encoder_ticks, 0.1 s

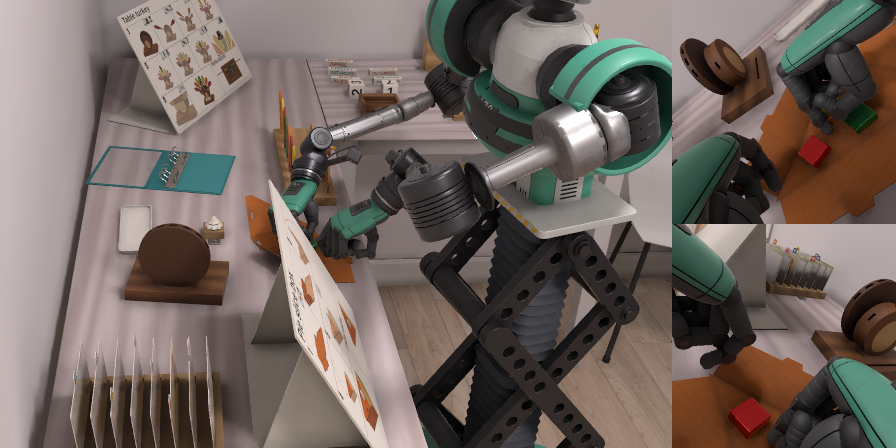R joints -25 39 3 112 82 -47 -38, 335 -215 13, -2 40 -91, 83 52 21, 0, tips 21 44 80, 18 44 123, 6 34 76, -9 33 67, -21 34 61. L joints 72 1 -116 108 24 -84 110, 281 -130 35, 2 -1 -100, -97 24 -2, 17, tips 17 -24 107, 17 -69 108, 6 -43 74, -10 -40 66, -21 -39 59. Torso joints 326. Base. Camera 902 1258 978, -34 -80 -50, -93 36 5
1761,2493,2085,3321,2985,1513,1618,0,21,44,80,18,44,123,6,34,76,-9,33,67,-21,34,61,2871,2060,731,3278,2320,1088,3295,17,17,-24,107,17,-69,108,6,-43,74,-10,-40,66,-21,-39,59,326,0,0,2048

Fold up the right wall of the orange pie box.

1767,2487,2074,3299,2982,1514,1604,0,21,44,80,17,47,124,6,35,76,-9,33,67,-21,34,61,2871,2059,733,3274,2323,1090,3293,17,17,-24,107,16,-69,108,6,-44,74,-10,-40,67,-21,-39,59,326,0,0,2048
